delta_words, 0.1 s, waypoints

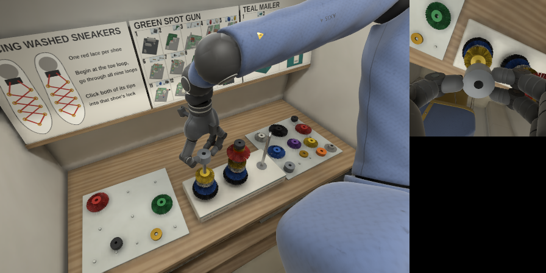R -14 484 426, 2 100 -1, 69 -1 72, 34, tips 0 -30 158, 15 27 160, -15 27 160. Base. Camera 1542, -2 68 73, 100 2 0

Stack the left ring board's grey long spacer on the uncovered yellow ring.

R down 27 near 1 tipaway 1 tipleft 1 close 14t500506498i500495498m500496499 B500500500
